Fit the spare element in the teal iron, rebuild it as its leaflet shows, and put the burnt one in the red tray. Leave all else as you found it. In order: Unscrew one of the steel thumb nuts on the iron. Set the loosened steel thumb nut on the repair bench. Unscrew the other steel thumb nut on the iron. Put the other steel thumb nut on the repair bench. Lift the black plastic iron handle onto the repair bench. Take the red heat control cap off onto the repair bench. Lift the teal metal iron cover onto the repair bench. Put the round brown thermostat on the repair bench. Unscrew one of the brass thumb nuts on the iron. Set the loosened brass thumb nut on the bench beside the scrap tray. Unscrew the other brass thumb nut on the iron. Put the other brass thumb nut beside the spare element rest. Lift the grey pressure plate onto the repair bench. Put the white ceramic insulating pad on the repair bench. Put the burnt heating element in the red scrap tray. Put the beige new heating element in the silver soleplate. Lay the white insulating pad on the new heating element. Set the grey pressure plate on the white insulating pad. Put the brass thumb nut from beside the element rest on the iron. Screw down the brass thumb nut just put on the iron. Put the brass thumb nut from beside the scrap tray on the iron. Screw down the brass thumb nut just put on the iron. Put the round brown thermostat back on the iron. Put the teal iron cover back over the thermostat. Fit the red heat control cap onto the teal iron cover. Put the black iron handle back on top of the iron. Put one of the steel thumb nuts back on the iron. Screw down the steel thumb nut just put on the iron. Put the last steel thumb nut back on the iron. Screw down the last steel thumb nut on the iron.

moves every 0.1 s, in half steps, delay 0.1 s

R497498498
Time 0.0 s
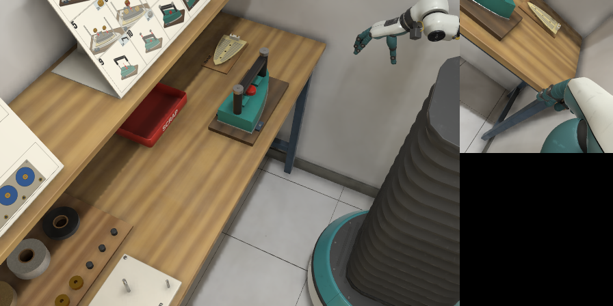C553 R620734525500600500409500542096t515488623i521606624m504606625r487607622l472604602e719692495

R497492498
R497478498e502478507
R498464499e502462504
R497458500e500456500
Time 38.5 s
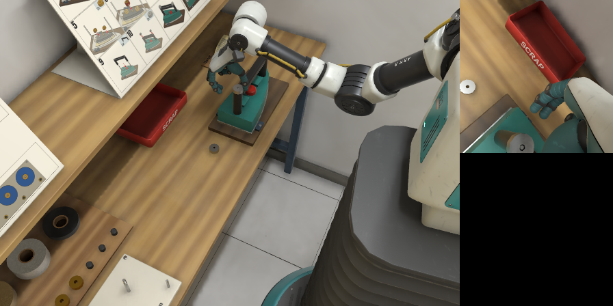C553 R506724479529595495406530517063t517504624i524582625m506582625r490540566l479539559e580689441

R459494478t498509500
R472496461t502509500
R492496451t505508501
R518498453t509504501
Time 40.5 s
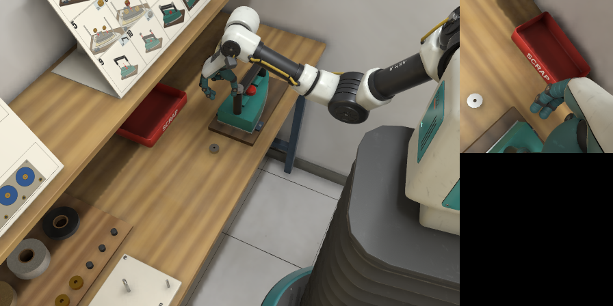C553 R505724472529596495406529516050t521517624i524582625m506582625r490540566l479539559e582692436

R518498516500500500500t497493500
Rt496498500
Rt495502500
hold
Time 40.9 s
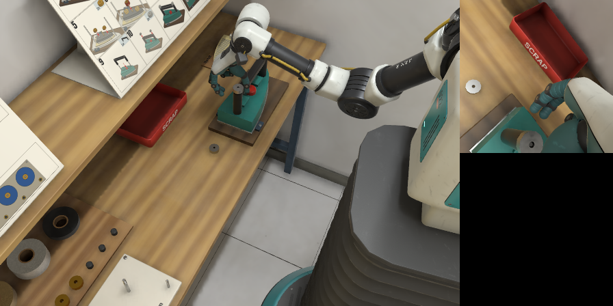C553 R509724475529596495406529516059t519508624i524582625m506582625r490540566l479539559e585692439

R500496500
R493496515
R484496531
R468494529t499503500
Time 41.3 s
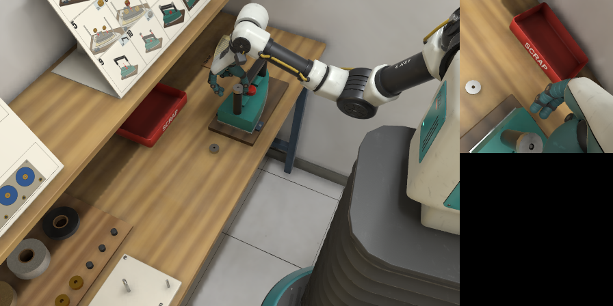C553 R508724476529595495406530516059t516508624i524582625m506582625r490540566l479539559e583690440

R458496513
R456496489t500506500
R464496468t502506500
R485496453t504506500
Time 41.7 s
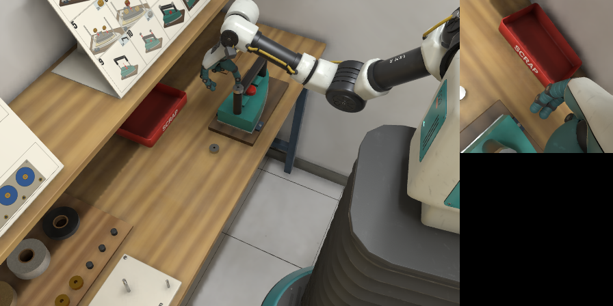C553 R500724479529595495406530516057t511510624i524582625m506582625r490540566l479539559e575687438

R508496450t507503501
R532498461t508498501
R545498481t505495501
R545500507t502492501
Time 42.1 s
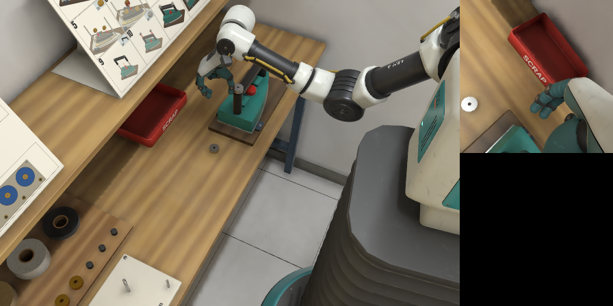C553 R502724471529596495406529516048t517519624i524582625m506582625r490540566l479539559e579691435

R535498527t499492500
R514496538t497495500
R494496544t494497499
R471496531t492500500
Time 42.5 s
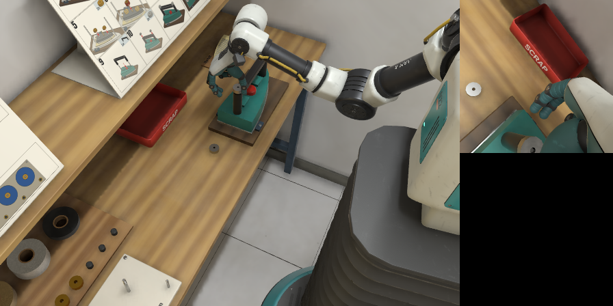C553 R508724476529595495406530517060t521507625i524582625m506582625r490540566l479539559e583690440

R458494516t493504500
R454494488t496506500
R464494468t500507500
R485496453t503506500
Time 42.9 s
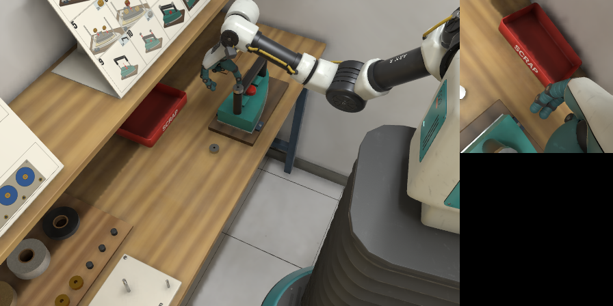C553 R500724479529595495406530516058t509509624i524582625m506582625r490540566l479539559e575687438

R506496452t507504500
R530498460t511500501
R544500478t509494501
R546500505t506490501
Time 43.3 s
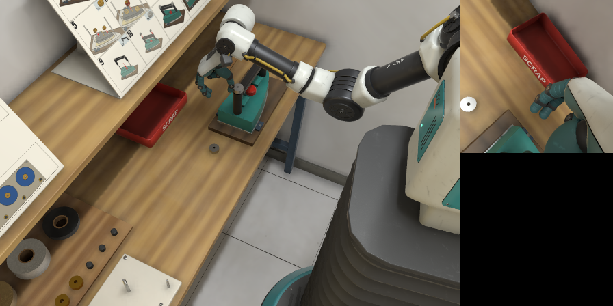C553 R501724472529596495406529516046t515522623i524582625m506582625r490540566l479539559e579691435

R538500526t501489501
R517498541t497490501
R496496545t494493500
R471494531t492498500
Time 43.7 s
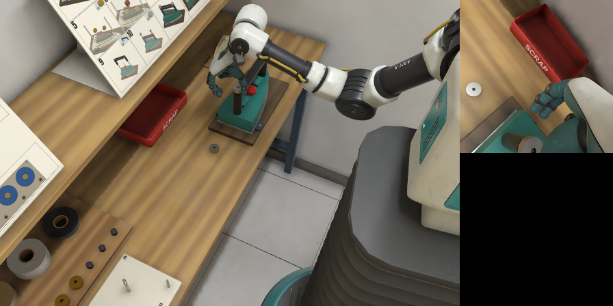C553 R508724476529595495406530517061t522506625i524582625m506582625r490540566l479539559e583690440

R458496513t493503500
R457496487t496505500
R466494469t500508500
R484494455t503509500
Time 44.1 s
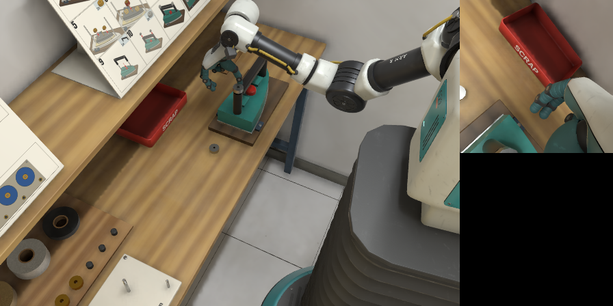C553 R501724479529595495406530516063t508504624i524582625m506582625r490540566l479539559e575687438

R505496451t509508501
R527500458t515504502
R543504470t520498502
R551502499t513491501
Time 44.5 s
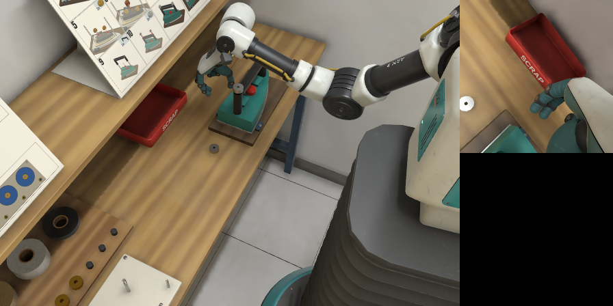C553 R500724473529596495406529515046t509521623i524582625m506582625r490540566l479539559e576690435

R546496522500502503500t505491500
R532490524504500518500t500494500
R518482509506500535500t496497500
R511478496507500540500t494499500
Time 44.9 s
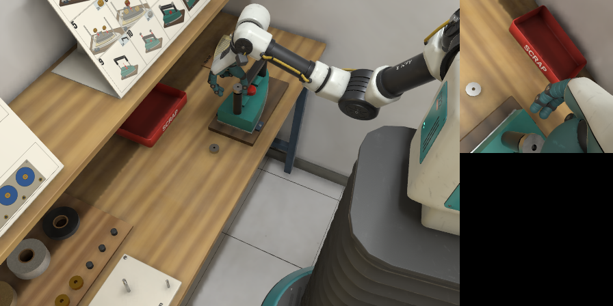C553 R509723475522598497404522517056t521511624i524582625m506582625r490540566l479539559e592694440

R509478492505500536500t495501500
R505486494502500524500
R502494497502500511500
Rt499500500
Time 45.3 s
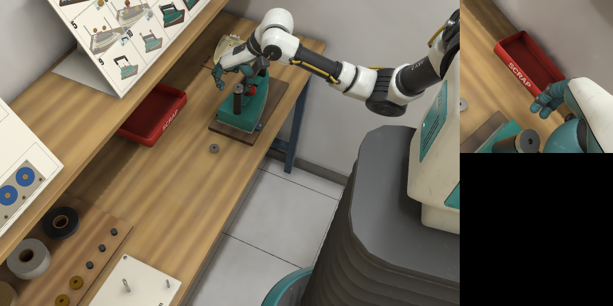C553 R509720474500600500401500517056t516511624i524582625m506582625r490540566l479539559e604694443

R498498499
hold
hold
R505498496t500506500i500494500m500494500
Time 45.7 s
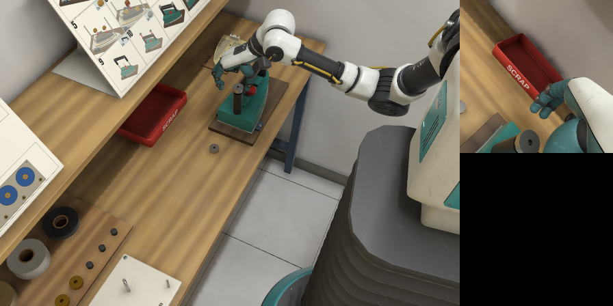C553 R509720475500600500401500517056t515511624i524582625m506582625r490540566l479539559e604694443

R508498496t500512500i500488500m500488500
R510498497t500512500i500488500m500488500
R507496498t500511500i500488500m500488500
R505496496t500499500i500501500m500501500
